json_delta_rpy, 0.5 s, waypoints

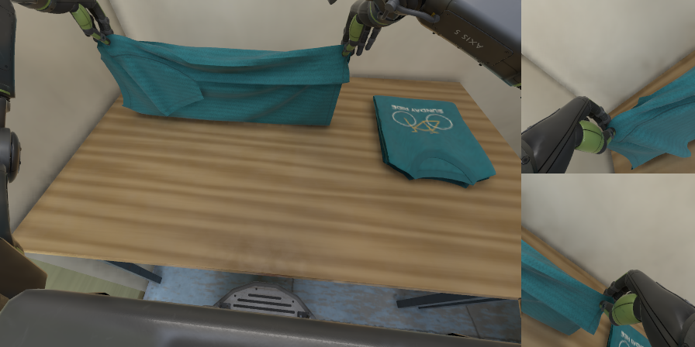R 649 -147 256, 24 0 -97, 97 1 24, 0, tips 21 45 122, 23 60 128, 5 48 123, -12 47 122, -27 49 109. L 649 460 255, 22 1 -98, -98 0 -22, 0, tips 18 -46 121, 20 -61 126, 5 -58 125, -13 -51 122, -28 -54 109. Base. Head 6 54. Camera 96 8 504, 58 6 -82, 10 -100 0

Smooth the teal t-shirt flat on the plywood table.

{"right": {"position": {"x": -31.4, "y": -3.7, "z": -22.1}, "rotation": {"roll": -0.1, "pitch": 0.5, "yaw": 0.0}, "thumb": {"thumb_x": 0.5, "thumb_y": 34.4, "thumb_z": -22.0}, "index": {"index_x": -4.0, "index_y": -31.1, "index_z": -14.4}, "middle": {"middle_x": -0.2, "middle_y": -7.9, "middle_z": -4.7}, "ring": {"ring_x": 0.0, "ring_y": 0.7, "ring_z": 0.0}, "little": {"little_x": 0.1, "little_y": 0.0, "little_z": 0.0}}, "left": {"position": {"x": -33.2, "y": 3.5, "z": -21.4}, "rotation": {"roll": -0.5, "pitch": 0.5, "yaw": 0.0}, "thumb": {"thumb_x": 2.7, "thumb_y": -30.8, "thumb_z": -19.1}, "index": {"index_x": -0.3, "index_y": 27.3, "index_z": -12.3}, "middle": {"middle_x": -0.6, "middle_y": 12.5, "middle_z": -6.3}, "ring": {"ring_x": 0.2, "ring_y": -0.7, "ring_z": 0.5}, "little": {"little_x": 0.1, "little_y": 0.0, "little_z": 0.0}}, "base": {"forward": 0.0, "left": -0.1, "turn_left": 0.0}}
